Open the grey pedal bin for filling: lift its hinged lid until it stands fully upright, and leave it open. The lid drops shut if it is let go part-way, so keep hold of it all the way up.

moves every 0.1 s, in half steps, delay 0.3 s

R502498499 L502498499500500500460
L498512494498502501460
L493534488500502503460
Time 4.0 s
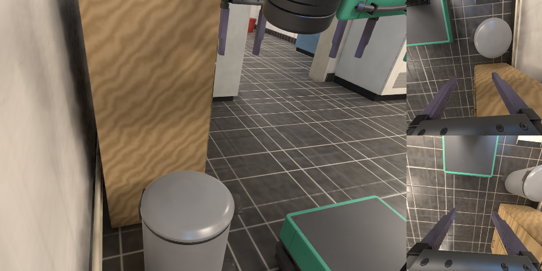C530 R602537435500600500405500470080e671485455 L524535411500600500405500470080e531497340

L488558479499504506468e516532476
L483578473498508510500e521540472
L483590470497510513500e525540471
L486594468497510513500e530540470
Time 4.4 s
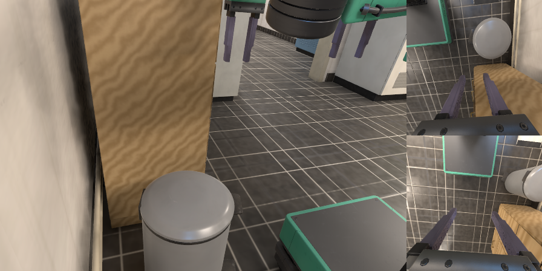C530 R602537435500600500405500470080e671485455 L523539410499600500404499471040e532498338

L489592468497508515500e532538470
L492592465497508518500e538542471
L497592466498510520500e544546471
L500590466497512521500e551550473
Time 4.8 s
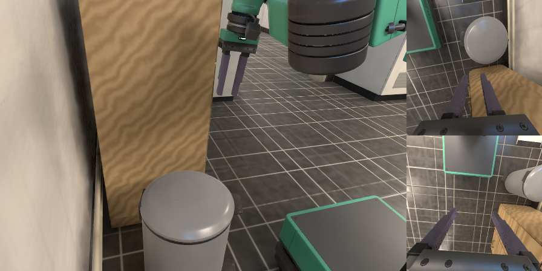C530 R602537435500600500405500470080e671485455 L519561403490599498403490478028e538507332

L506588464496512524500e556548474
L515588464497512528500e550532476
L522584464496510532500e536514478
L530576464496510532500
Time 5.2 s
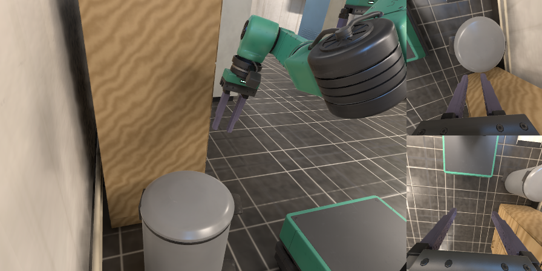C530 R602537435500600500405500470080e671485455 L518582395476597496404475486028e547517326

L540566467496510532500
L547556469497510534500
L552548475495508535500
L557544478495506535500
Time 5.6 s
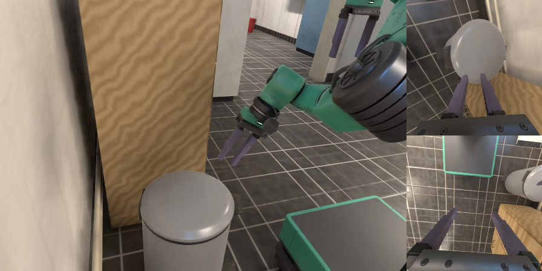C530 R602537435500600500405500470080e671485455 L524600388454589496412454495028e556522321

L558538482497502531500
L555534488499500527500
L543530492498496520500
L530526496497494513500
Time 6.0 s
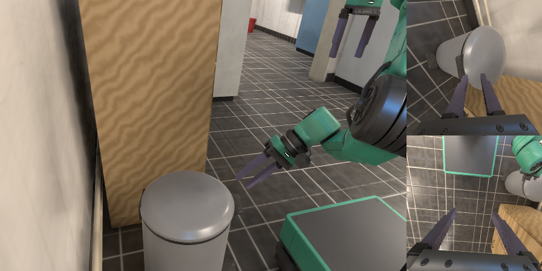C530 R602537435500600500405500470080e671485455 L536611382432573495427432501028e564530322

L517518499499496506500
hold
L502500499500500500500
hold
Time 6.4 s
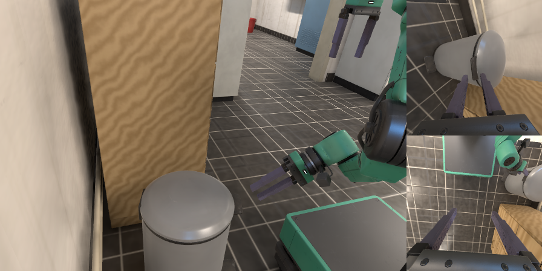C530 R602537435500600500405500470080e671485455 L544618381423563492437423500028e574539327

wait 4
L500496500
hold
hold
L497502497
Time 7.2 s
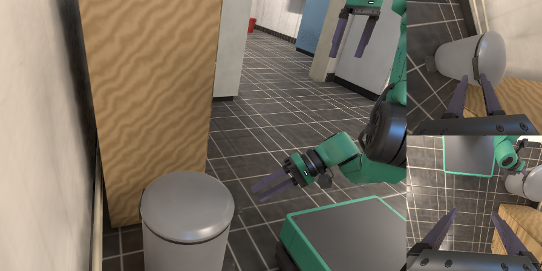C530 R602537435500600500405500470080e671485455 L544618381423563492437423499028e575539328

L483510496
L466520494
L461526494
L465526495
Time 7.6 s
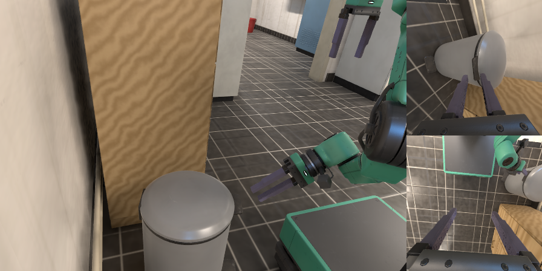C530 R602537435500600500405500470080e671485455 L544619380423563492437423499028e575539328

L472520497
L480514498
L490506498
hold
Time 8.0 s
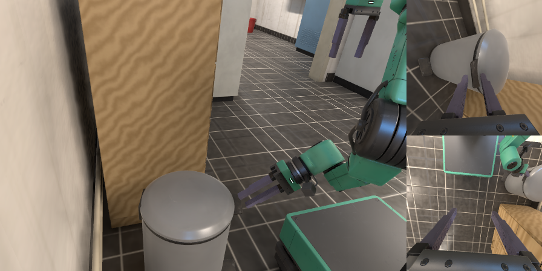C530 R602537435500600500405500470080e671485455 L535625379423563492437422499028e572540330

hold
L502500499
hold
L502498499500500500472
hold
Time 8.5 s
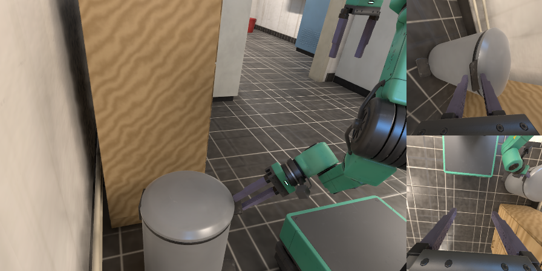C530 R602537435500600500405500470080e671485455 L533626379423563492437423499028e571540331

hold
hold
hold
hold
